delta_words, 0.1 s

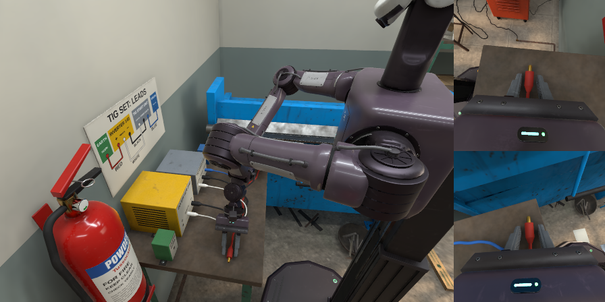R 165 740 930, 21 82 53, 93 0 -37, 36. L 3 740 457, -10 81 -58, -99 1 17, 31. Base. Camera 756, -1 57 82, 100 1 0

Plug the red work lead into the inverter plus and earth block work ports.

R right 0 close 36 L right 0 close 31
